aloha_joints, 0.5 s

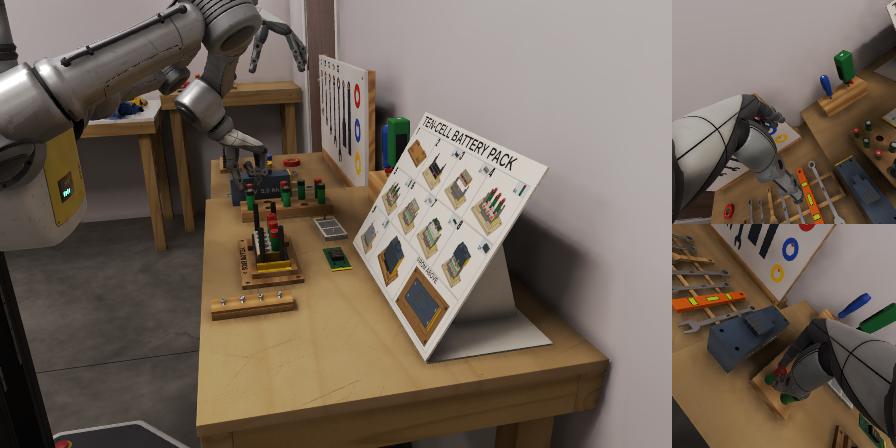R joints 118 11 -95 96 -108 62 -81, 461 218 72, 0 0 -100, 94 35 0, 7, tips 16 34 134, 17 67 135, 7 47 80, -11 43 71. L joints 58 78 -13 123 82 -103 52, 560 368 326, 0 0 -100, -100 0 0, 104, tips 9 10 133, 25 -112 135, 6 -113 135, -11 -113 131. Torso joints 639. Base. Camera 419 -1038 448, 18 91 -36, 98 -21 -2
[1.010, 1.362, -0.230, 2.149, 1.424, -1.795, 0.902, 1.00, 0.009, 0.010, 0.133, 0.025, -0.112, 0.135, 0.006, -0.113, 0.135, -0.011, -0.113, 0.131, 2.060, 0.200, -1.658, 1.677, -1.877, 1.084, -1.413, 0.06, 0.016, 0.034, 0.134, 0.017, 0.067, 0.135, 0.007, 0.047, 0.080, -0.011, 0.043, 0.071, 0.639, 0.000, 0.000, 0.000]

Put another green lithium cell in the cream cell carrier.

[1.010, 1.362, -0.230, 2.149, 1.424, -1.795, 0.902, 1.00, 0.009, 0.010, 0.133, 0.025, -0.112, 0.135, 0.006, -0.113, 0.135, -0.011, -0.113, 0.131, 2.061, 0.200, -1.658, 1.677, -1.878, 1.084, -1.412, 0.00, 0.017, 0.052, 0.129, 0.019, 0.051, 0.130, 0.007, 0.047, 0.076, -0.011, 0.044, 0.069, 0.639, 0.000, 0.000, 0.000]
